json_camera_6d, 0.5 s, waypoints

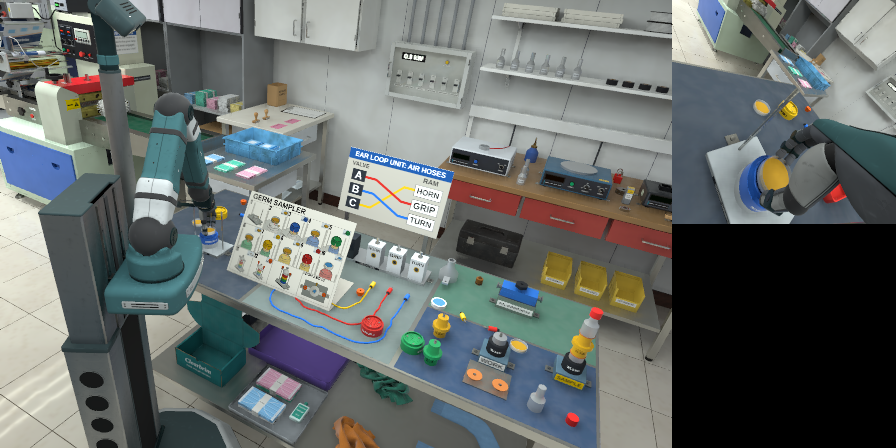R -489 15 1710, -8 88 47, 4 -47 88, 46, tips 15 13 124, 24 74 125, 6 74 125. Base. Camera 1786, 9 -88 -47
{"arm": {"position": [-0.489, 0.015, 1.710], "rotation": [-0.996, -0.093, -0.005, 0.039, -0.467, 0.884], "gripper": 0.046, "thumb": [0.015, 0.013, 0.124], "index": [0.024, 0.074, 0.125], "middle": [0.006, 0.074, 0.125]}, "base": [0.000, 0.000, 0.000]}

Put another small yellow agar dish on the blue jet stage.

{"arm": {"position": [-0.489, 0.019, 1.712], "rotation": [-0.996, -0.093, -0.004, 0.040, -0.467, 0.884], "gripper": 0.031, "thumb": [0.017, 0.027, 0.123], "index": [0.023, 0.067, 0.124], "middle": [0.006, 0.067, 0.123]}, "base": [0.000, 0.000, 0.000]}
